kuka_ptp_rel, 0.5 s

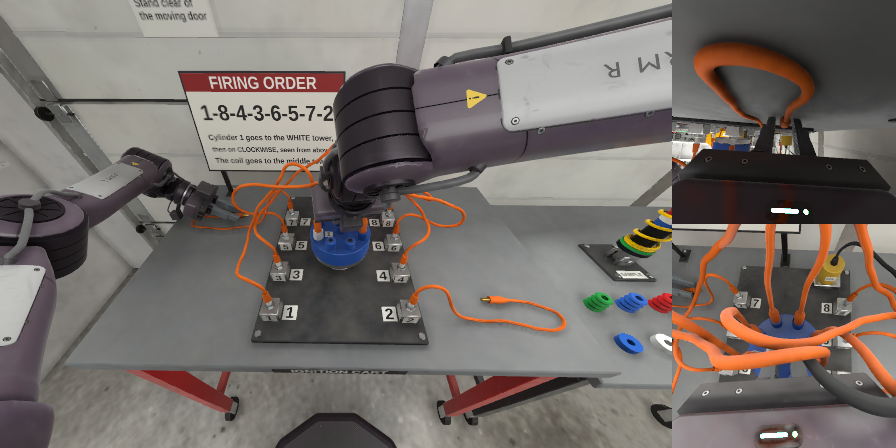R joints 141 20 -109 118 -66 8 0, 474 -10 140, 55 8 -83, 16 -99 0, 13. L joints 95 35 -125 32 -50 85 26, 644 298 5, 4 -83 -56, 100 5 0, 24. Torso joints 555. Base. Head 0 43. Camera 136 1 441, 73 0 -69, 0 -100 0

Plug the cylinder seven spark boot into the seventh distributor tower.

R: PTP_REL {A1 -1.03, A2 0.24, A3 -0.47, A4 0.26, A5 0.50, A6 -0.98, A7 -0.23}
R: GRIP(0.0)
L: PTP_REL {A1 -0.12, A2 -0.22, A3 -0.13, A4 -0.34, A5 0.25, A6 0.22, A7 0.24}
L: GRIP(0.0)
